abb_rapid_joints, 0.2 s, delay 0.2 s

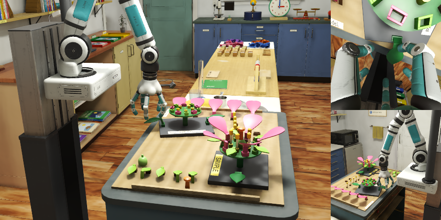R joints -18 14 147 7 23 133, 323 98 86, -7 2 -100, -52 -85 2, 95, tips 0 -56 146, 53 -17 146, 33 45 147, -33 45 147, -53 -17 146. Torso joints 787. Base. Camera 770 -1396 634, -23 92 -33, 97 23 -3
MoveAbsJ [-17.9,14.3,146.6,6.6,22.6,133.3], vmax, fine, tool0;
g_MoveTo 95.1;
Set_thumb [0.0,-55.8,146.5];
Set_index [53.0,-16.8,146.3];
Set_middle [32.6,44.8,146.7];
Set_ring [-32.9,44.7,146.5];
Set_little [-52.7,-16.9,146.3];
Set_torso [786.6];
Set_base [0.0,0.0,0.0];

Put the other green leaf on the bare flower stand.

MoveAbsJ [-18.6,15.6,144.7,5.4,25.9,135.3], vmax, fine, tool0;
g_MoveTo 95.3;
Set_thumb [0.0,-56.0,146.5];
Set_index [53.4,-16.9,146.3];
Set_middle [32.3,44.8,146.6];
Set_ring [-33.0,45.1,146.5];
Set_little [-52.5,-16.8,146.0];
Set_base [-0.2,-0.2,0.0];
